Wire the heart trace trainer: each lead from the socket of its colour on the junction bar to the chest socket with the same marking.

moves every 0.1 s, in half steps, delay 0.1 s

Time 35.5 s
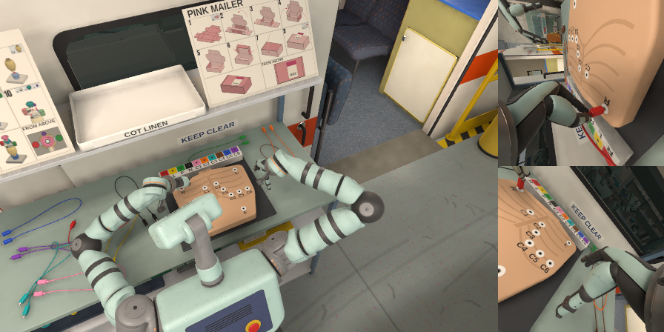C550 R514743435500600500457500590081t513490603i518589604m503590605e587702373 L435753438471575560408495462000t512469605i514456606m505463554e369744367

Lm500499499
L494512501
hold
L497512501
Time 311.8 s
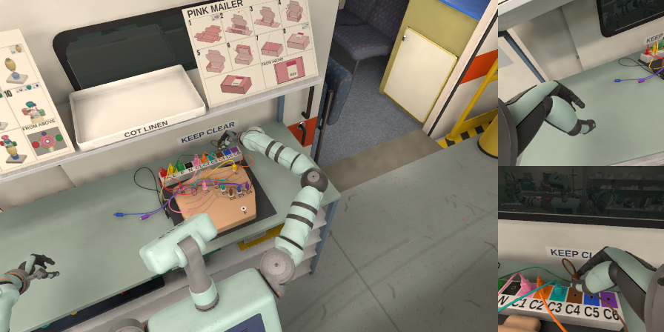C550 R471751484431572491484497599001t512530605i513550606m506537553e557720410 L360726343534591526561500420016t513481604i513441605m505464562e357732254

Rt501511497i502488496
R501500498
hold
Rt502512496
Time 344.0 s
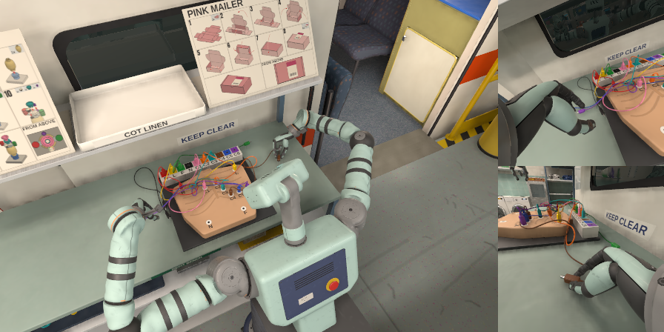C550 R535772488487574434402500519002t513527604i514548606m505537554e611726461 L424727388534591525560500420016t513481604i513441605m505464562e421732299

R492388494517486514500t502512496
R480388494526480522500i502488495
R468402493531476528500
R453426490534474528500
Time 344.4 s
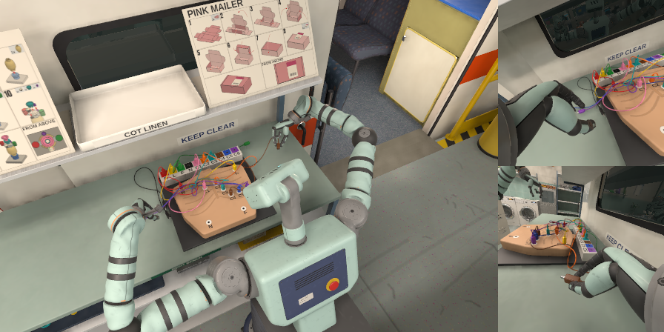C550 R531748488484581444401484506003t513527604i513547605m505538553e609718459 L424726388534591526560500420016t513481604i513441605m505464562e421732299

R443450488537476527500t502515495i503485494
R431470487539476528500t502518493i503483492
R424482487541478528500t503521492i504480491
R415490486543480526500t503523491i502477489
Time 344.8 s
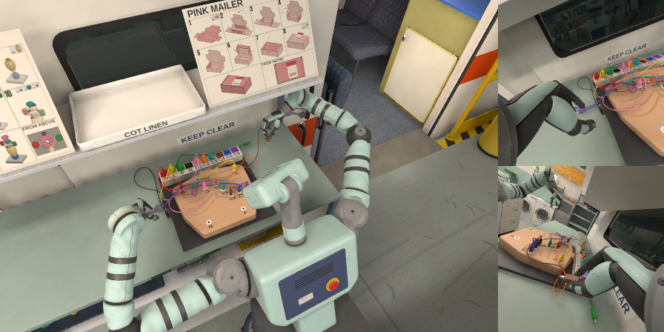C550 R520739487476589462407468483002t513527604i516547606m505538553e603717460 L424726388534591526560500420016t513481604i513441605m505464562e421732299

R411494486544480525500t504525489i502475486e443498510
R408496486545482523500t505526488i505474486
R408498486546484521500
R414502485547486520500
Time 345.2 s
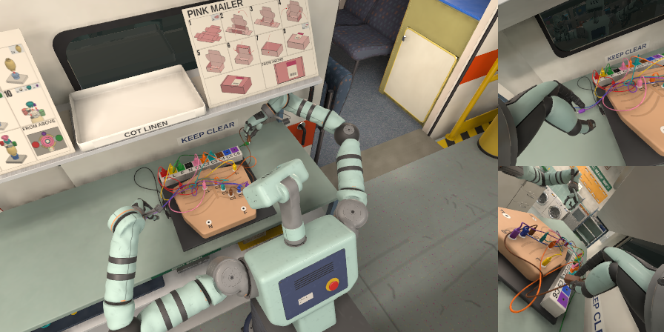C550 R497738485462592491419462455002t513528604i514547605m505538552e589716461 L424727388534591526560500420016t513481604i513441605m505464562e421732299

R420502487548486518500
R429504488549486516500
R437508489550488515500
R452514489552490513500
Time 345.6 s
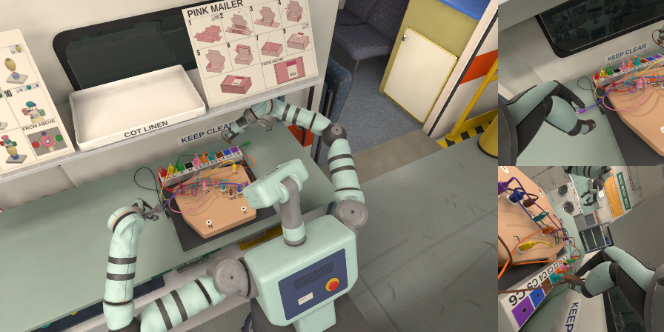C550 R480739483451586515429471436002t514528604i513547605m505537552e581716461 L424726388534591526560500420016t513481604i513441605m505464562e421732299

R465522491550492512500
R478540493540494508500
R490556493530494506500t502519492i504481491
R498548496518496502500t501511496i502488495
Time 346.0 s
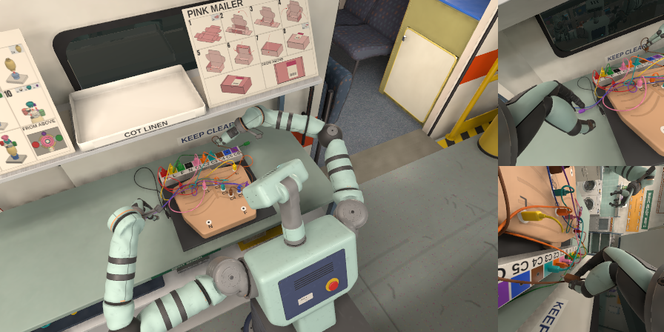C550 R471745483443572540435491424002t514528604i513547605m505537552e579717461 L424726388534591526560500420016t513481604i513441605m505464562e421732299

R503528499
R504512498
hold
hold
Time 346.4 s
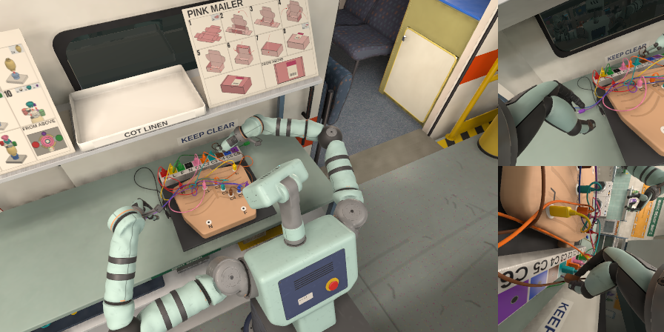C550 R470752482442568545437496423003t514527604i513547605m505537552e580720462 L424727388534591526560500420016t513481604i513441605m505464562e421732299

hold
hold
R503502499503500499500
R503508499506500499500
R503510499
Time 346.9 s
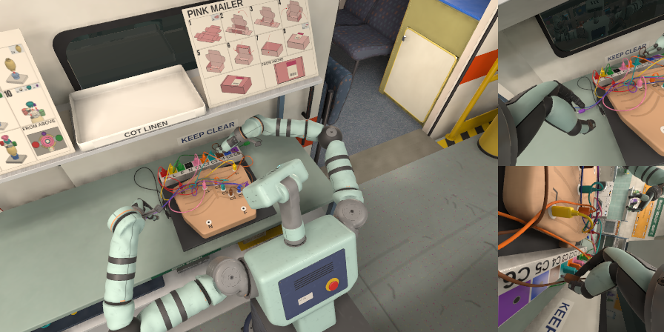C550 R470753483442567546437498423003t514527604i513547605m505537552e580720462 L424726388534591526560500420016t513481604i513441605m505464562e421732299

R504508498
R504506498
R504506498
R504506498
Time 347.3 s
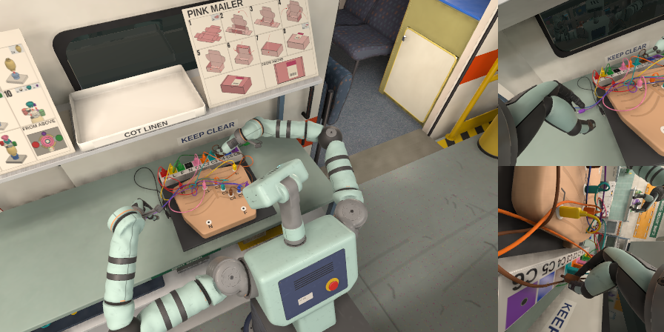C550 R470756483442567546437498423003t514527604i513547605m505537552e580721463 L424726388534591526560500420016t513481604i513441605m505464562e421732299

R503506499
Rt501514496i502487495
Rt502516494i503484493
Rt503519493i504481491
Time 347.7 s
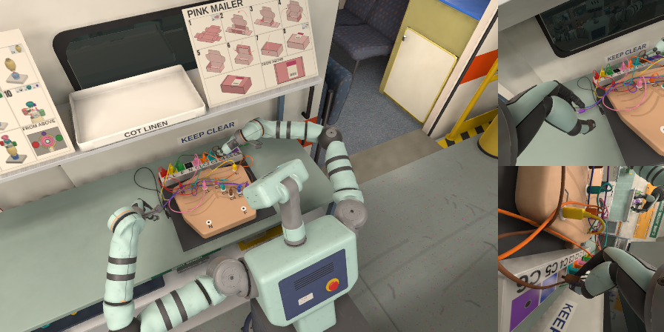C550 R471756483442567546437498423002t513527604i513547605m505537552e580722463 L424726388534591526560500420016t513481604i513441605m505464562e421732299

Rt503521492i504479490
Rt505527488i506473485
R503502499t506536479i508465476
R504502501t507537478i509465475
Ri509464474
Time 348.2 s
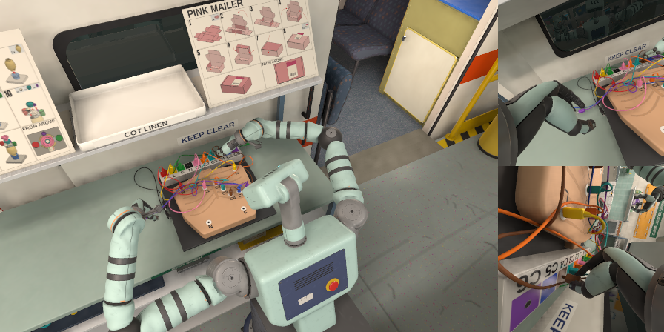C550 R471757483442567546437498423001t513528604i513547605m505537552e580722463 L424726388534591526560500420016t513481604i513441605m505464562e421732299

hold
R503504502
R503506502
R505508503
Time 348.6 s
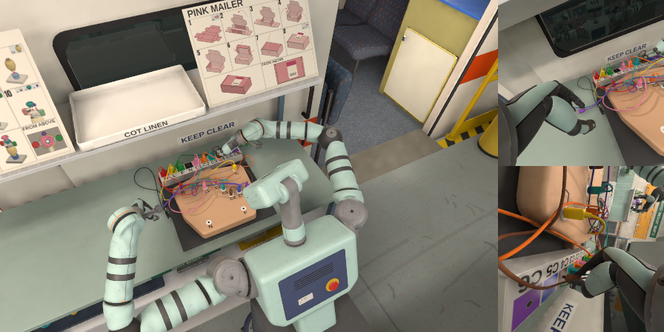C550 R471757483442567546437498423001t513529603i513547605m505537552e580722463 L424726388534591526560500420016t513481604i513441605m505464562e421732299

R504510505
R504512505
R504514505
hold
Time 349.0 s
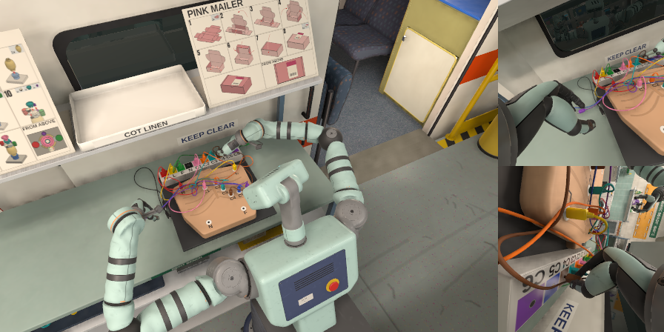C550 R471757483442567546437498423001t513529603i513548605m505538552e580723463 L424726388534591526560500420016t513481604i513441605m505464562e421732299

hold
hold
R504506505
R501502506
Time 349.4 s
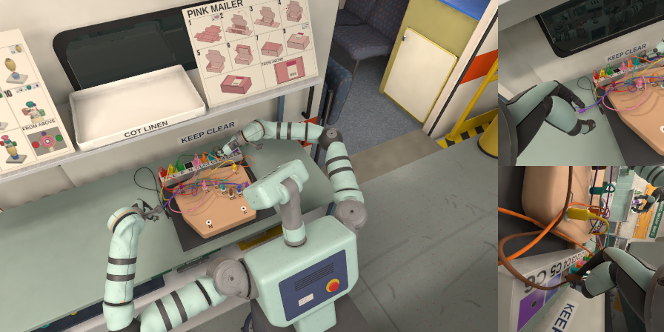C550 R471758483441567546437498423000t512530603i513548605m505538552e580723463 L424726388534591526560500420016t513481604i513441605m505464562e421732299

R501502506
hold
hold
R503500499t505528486i507470482
